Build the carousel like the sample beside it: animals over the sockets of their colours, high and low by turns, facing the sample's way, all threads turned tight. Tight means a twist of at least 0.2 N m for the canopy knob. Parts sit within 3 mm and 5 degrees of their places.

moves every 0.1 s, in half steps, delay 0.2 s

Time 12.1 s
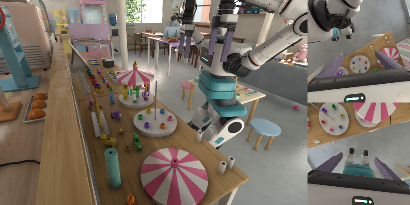C528 R548551502500600500492500600128e554496576 L574538436500600500508500400128e637497405

hold
B500500506
B500500520
B500500538
L502500498 B500500552
R500500498 B500500558
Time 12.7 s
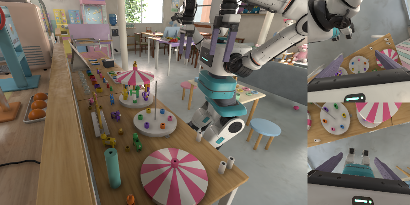C528 R549551498500600500486500599128e550496572 L578538433500600500514500401128e644497407

B500500556
L500500500 B500500546
B500500531
B501500514
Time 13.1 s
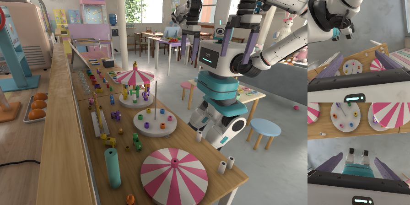C528 R553551486500600500470500596128e542496559 L593538427500600500530500404128e661497411

R500500502 L498500502 B509500509
B522500517
B536501531
B548502541
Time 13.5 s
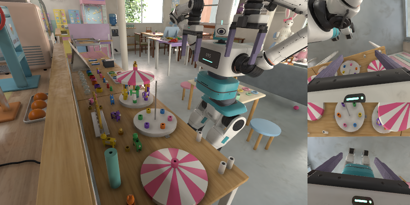C528 R551550482500600500466500594128e536496554 L593538425499600500534500406128e662497412

B556503549
L500500498 B560503552
R500500498 B560503552
B555502549
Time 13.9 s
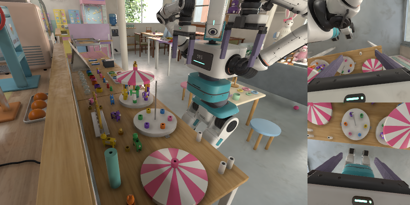C528 R534551463500600500453500588128e510496533 L584538412500600500547500412128e655497409

B547502542
B536501532
L502500502 B522501520
hold
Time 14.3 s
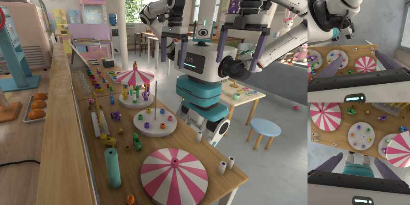C528 R522551443500600500442500582128e489496510 L578538400500600500558500418128e649497406

hold
R501498504 L502498502
hold
hold
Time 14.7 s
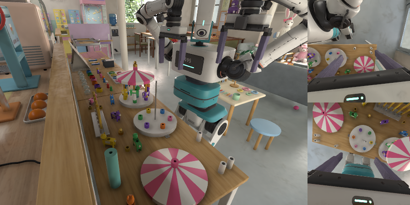C528 R522550442500600500441500581128e488496508 L578538399500600500559500419128e648497406

hold
R502500500
hold
hold
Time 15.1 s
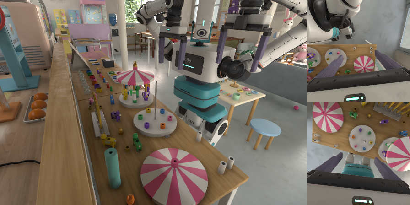C528 R522550442500600500441500581128e488496508 L578538399500600500559500419128e648497406

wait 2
L500500498
L499498496501498504500
L497498491503496509500
L496498487502494512500
L497496483501494516500
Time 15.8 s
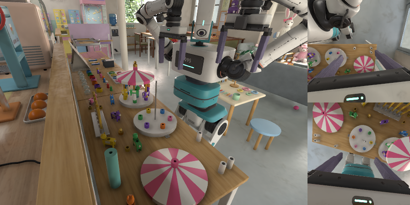C528 R522551442500600500441500581128e488496508 L578538398498600501560502420128e649498405

L495494479503492521500
L492494474506490523500
L489494472508490526500
L487492467507490530500
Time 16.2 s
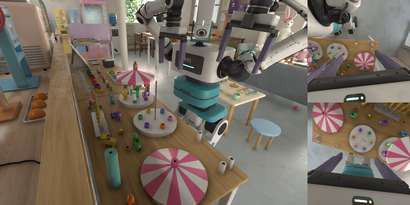C528 R522550442500600500441500581128e488496508 L577537394484599502563512423128e655505402

L486490465509490532500
L482490464511490534500
L474490463512490535500e513576456
L468488462514490535500
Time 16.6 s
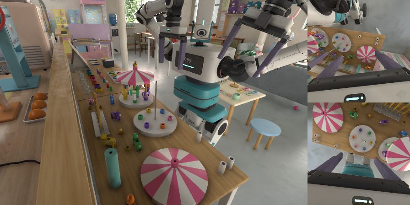C528 R522550442500600500441500581128e487496508 L574535387462592507564532430128e660518395

L462486463516492535500
L457484466516494535500e485582447
L451484467516498535500e467582440
L444484470517502531500e455576440
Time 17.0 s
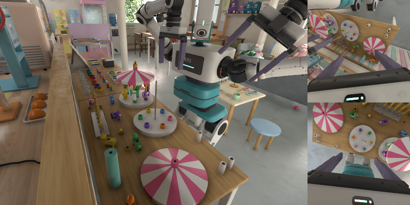C528 R522550442500600500441500581128e488496508 L566532379438577514556556439128e659535384

L438486471516504525500e443564442
L431492474513506520500e428556443
Re502500500 L425500477508508513500e418546446
L420508481501510506500e407532448
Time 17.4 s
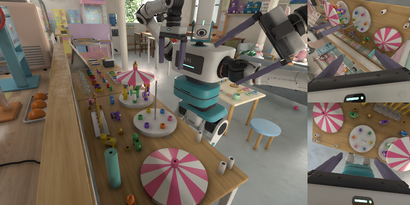C528 R522550442500600500441500581128e487496508 L554529372423560524541574447128e646550371

L415512488496514499500e398520455
L412520495493516495500e392508464
L406524505488516488500e387494471
Re500502500 L402526518485516483500e386480481
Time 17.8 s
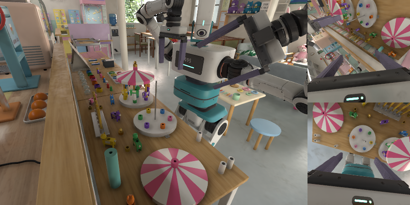C528 R522550442500600500441500581128e488496508 L536531369424557532533576444128e624555361

Re500504502 L401528534483516479500e386468491
L403534549484518475500e392456502
L411542560487516471500e399454511
L423548562487514467500e410454519
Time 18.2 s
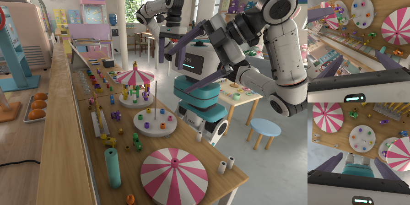C528 R522551442500600500441500581128e488496508 L515537374438571534535564431128e598548359

L438552559489510468500e417456525
L449552552489506470500e431458527
L460552546489504472500e445460527
L469548537486500473500e446460530
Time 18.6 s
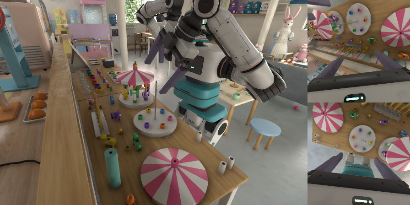C528 R522551442500600500441500581128e488496508 L499548387461586532541548422128e580538364

L475544530486498473500e452464533
L478540521486498477500e460464532
L484534513483496479500e464466533
L488530508483496483500e466468531
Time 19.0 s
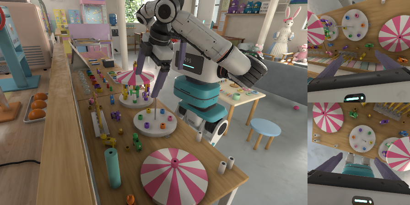C528 R522551442500600500441500581128e488496508 L492558395481595523549530418128e569530371

L491524505484496485500e475472528
L492520499486494487500e477476527
L494514497486494489500e482480523
L497510495487496492500e485482520
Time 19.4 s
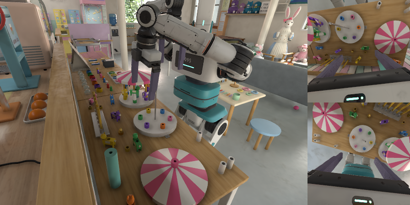C528 R522551442500600500441500581128e488496508 L490565396493599511555513417128e563524377

L497508495491496494500e489486516
L497506495493496495500e494492513
L498504498494498497500
hold
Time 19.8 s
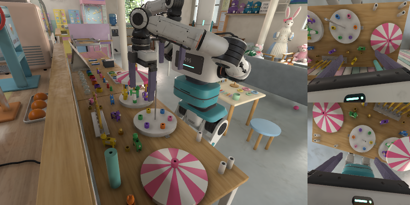C528 R522551442500600500441500581128e488496508 L489567395499600502558502419128e560521381

hold
R493496507 L489502504
R481492519 L474506508498500502460
R462486536 L451512516495504505460
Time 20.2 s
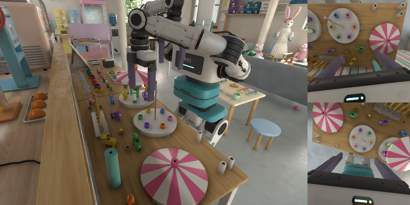C528 R522550442500600500441500581128e487496508 L488567395500600500559500419128e559521382

R445478550 L432518521492508511460
R433472564 L415522524489512518500
R423470572e469512578 L404522527486514524500
R420468578e472512581 L400522528483518528460
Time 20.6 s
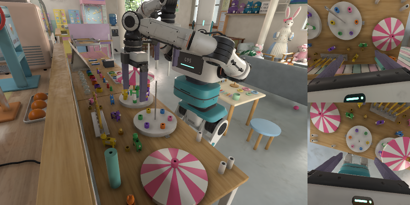C528 R512547450500600499441501581128e481498519 L477570399494600496556500417125e551522389

R420468578e485508581 L398524530483518530460
R418472578e500502583 L400526528485518532460
R418476578e507502580 L402530528487518530460
R427486571e499512567 L411534526489516529460
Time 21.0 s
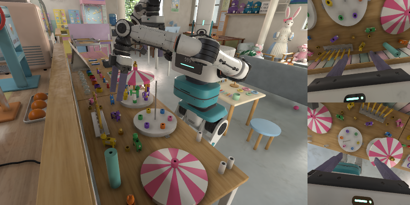C528 R495540467501600499441501581128e477500538 L455576405474596486545499411088e544525396

R435498560e497514554 L423540524492512525460
R452512545e501510543 L444542517495508515500
R469520529e501510531 L466540511498504510500
R483522515 L483530505499502506500
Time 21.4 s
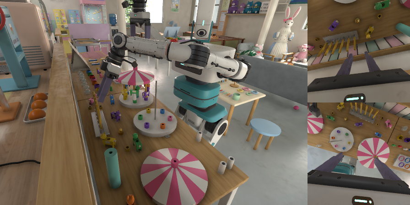C528 R479538482501600499441501581128e477503551 L437584410456588483535500406048e539532401

R493518505 L494520499
L498508498
L500504500
hold
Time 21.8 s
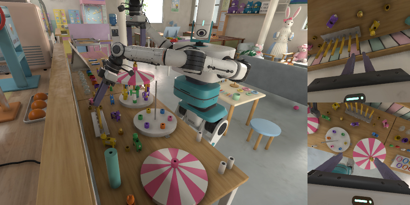C528 R476542485500600500441500581128e476505554 L434589411453586483534500406030e538534401

hold
hold
L502508500
L502520500
L502536498
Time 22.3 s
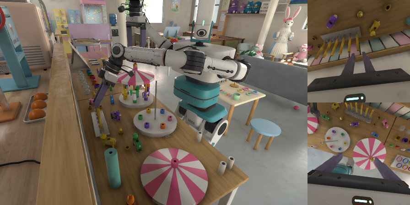C528 R476542485500600500441500581128e476505553 L434590411453586483534500406030e538535401

L500548498
L500548500
L500540500
L500528500
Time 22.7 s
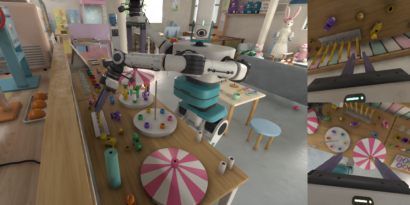C528 R476542484500600500441500581128e476505553 L434599411453587483534500406030e538539399

L500518500
L500508500
hold
hold
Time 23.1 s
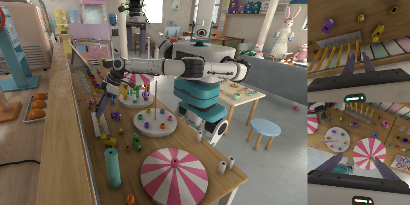C528 R476542484500600500441500581128e476505553 L434604411453587483534500406030e537541399

hold
L500500500500500500470
hold
hold
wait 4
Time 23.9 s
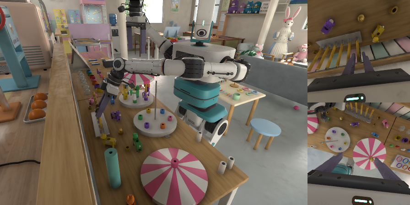C528 R476542484500600500441500581128e476505553 L434604411453587483534500406011e537541399

hold
R494504497 L500492500
R485508493500502500500 L500482500
R468516487500506500460 L500464500
R447524477500512500460 L502448500
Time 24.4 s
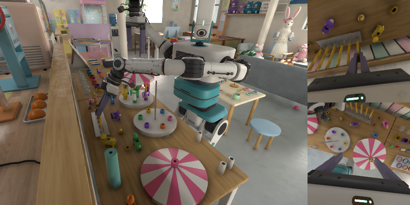C528 R475543484500600500442500581128e476505553 L434602411453586483534500406011e537540399

R432532470500524500460e486506473 L512442500
R424536467500538500460e489504470 L526448502
R423536465500546502460e488504465 L550458504500496500500
R425534465500548502460e488506462 L578468505500490498500
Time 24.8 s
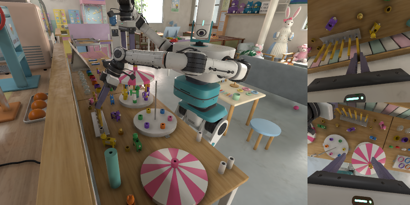C528 R461549478501600500457500590088e473507548 L437590411452586483534500406011e540534397

R426534467500550502460e489508460 L596474506500486498500e554450454
R426534467500550502463e487510457 L609480506500482498500
R424536467500550502500e488512453 L612486507500480498500
R426540467500550502500e490514452 L614492507500480498500
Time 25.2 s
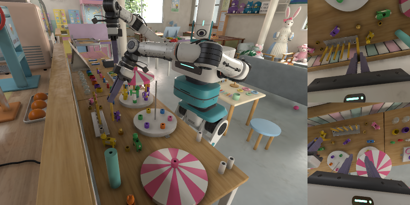C528 R445557471501600501493499600048e470508538 L456584413454586478543500410011e551523388

R428544470500550502500 L614496507500480498500
R430546468500550502500 L614498507500480498500
R434552471500550502500 L614502507500480498500
R440558472498550502500 L616504507500480498500
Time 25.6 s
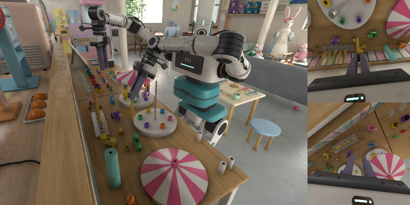C528 R429566464501600501530499595030e467513526 L481583414457586472555500417011e563517381

R445564477498544502500 L612510509501482496500
R453570480500536502500 L602518509501486496500e539484486
R466568484500526502500 L582526506500490498500
R479560490500516502500 L558532504
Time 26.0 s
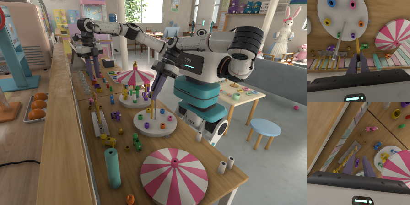C528 R417580459501600500559499581030e465521516 L504584416461586467565500424011e573513378

R488546496 L536530504
R496530497 L516524503
R500514498 L506514501
L502506500
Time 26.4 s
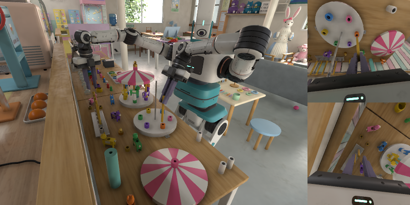C528 R415590457500600501565499576030e463526514 L513590417462586466567500426011e574514376

hold
R500500500
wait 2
R502508500 L500508502502500498500
R502520500 L501516504
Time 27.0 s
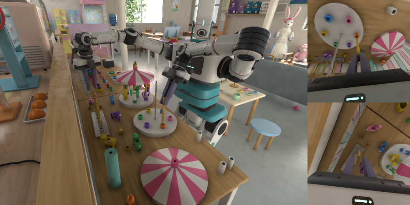C528 R415591457500600500565500576030e463526515 L513591417462586466567500425011e574514376

R502534500 L502518502
R502544500 L500518502
R502544500e495510505 L500520500
R500538502e497508506 L500524500
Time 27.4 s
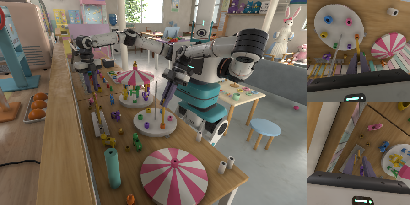C528 R415598457500600500565500576030e462529516 L514595417463587467567500425011e573516376

R500526500e498506502 L500522500
R500516500 L500516500
L500508500
hold
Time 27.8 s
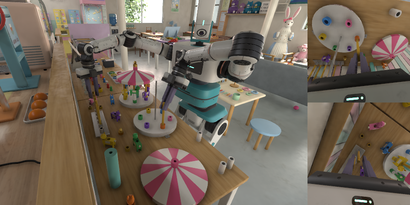C528 R415604457500600500565500576030e461530517 L513599417463587467567500426011e571518376

hold
L500500500500500500514
hold
R500500500
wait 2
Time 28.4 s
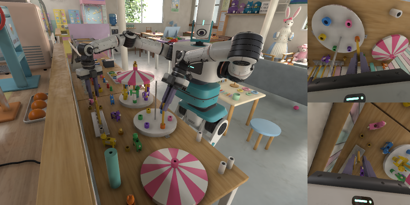C528 R415604457500600500565500576030e461530517 L513599417463587467567500426025e570518376

hold
R500498500 L500494500
R500492500 L500482500
R500482500 L500462500
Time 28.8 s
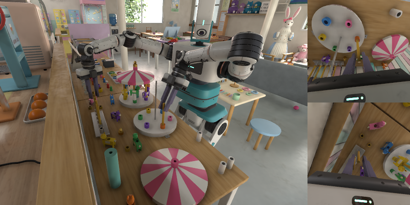C528 R415604457500600500565500576030e461530517 L514599417463587467567500425025e571518376

R500472500 L500440500
R500462500 L494434499500498500500
R500454500 L486444500502496498500e514474513
R500454500 L471458501505490495505e493482517
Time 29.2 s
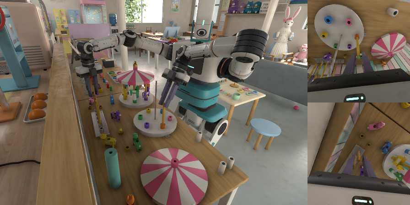C528 R415599458500600500565500576030e462528516 L513589417463587467567500426025e575513376

R498460500 L453468500510482489500e470492521
R493472503 L441480500517472485500
R489482506 L437490502523462482500
R491494505 L437494504527456482500
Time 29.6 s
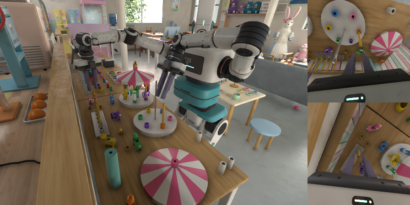C528 R415590458500600500565500576030e463525515 L506581417472591469574500433025e570511381

R493508503 L437498504529452483500
R495514503 L438500506533452485500
R498512502 L436500508534452489500
R500508500 L432498507536452494500
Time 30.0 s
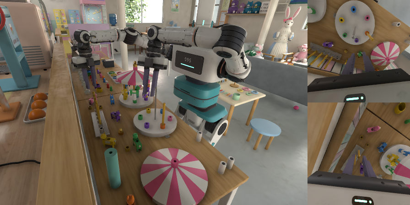C528 R413590458500600500565500576030e463526515 L492580418494598483592499461030e556516387

L430500507535452498500
L430500507536450500500
L428500508536450504500
L426500508536452506500
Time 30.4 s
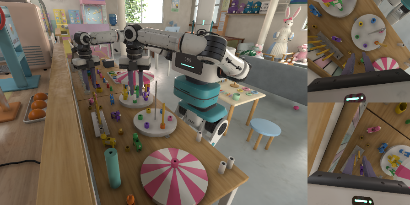C528 R413591459500600500565500576030e463526515 L478580420501600510600499497030e547524392

L424500508537452510500
L422502505536452514500
L420502503534452516500
L418504503531452519500
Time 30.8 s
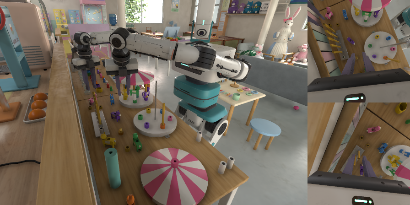C528 R413591459500600500565500576030e463526515 L462580422488593536594499533030e543532393

L416506502529452521500
L419508499527456521500
L419514499521464520500
L429524498513474516500
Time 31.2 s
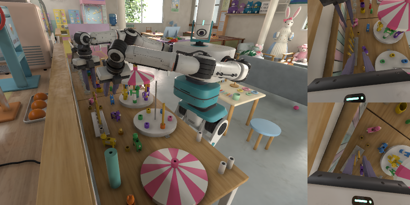C528 R413591459500600500565500576030e463526515 L444581423462580547577499564030e544539388

L447530499506486511500
L468528499501494506500
L484522499500496502500
L494514501
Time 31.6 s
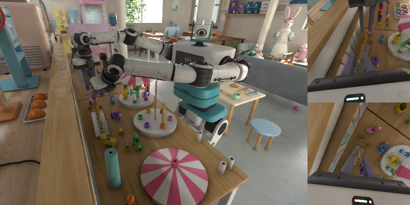C528 R413591459500600500565500576030e463526515 L431586422447571546566500575030e541545391

L500506500500500500500
hold
hold
hold
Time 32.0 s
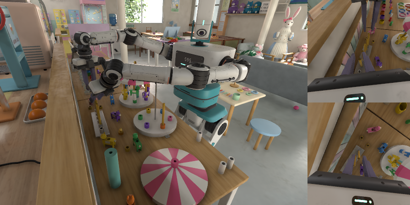C528 R413591459500600500565500576030e463526515 L430589422446571546565500576030e541546391

hold
R504508499 L500508500
R509518495 L500520500
R509532495 L500538498
R509542495 L500548498
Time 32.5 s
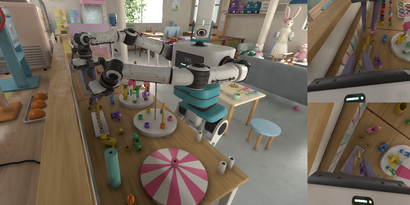C528 R414592458500600500565500576030e462527515 L430590422446571546565500576030e541547391

R504544499 L502548500
R502538500 L500540500
R500528500 L500530500
R500518500 L500518500e498504500
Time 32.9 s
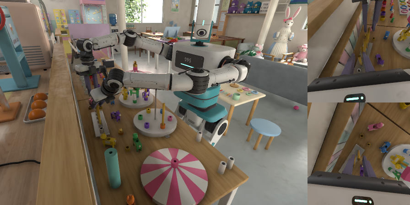C528 R415601458500600500565500576030e461530517 L430600422446571546565500576030e541553390

L500508500e500498498
R500502500 Le500498500
hold
hold
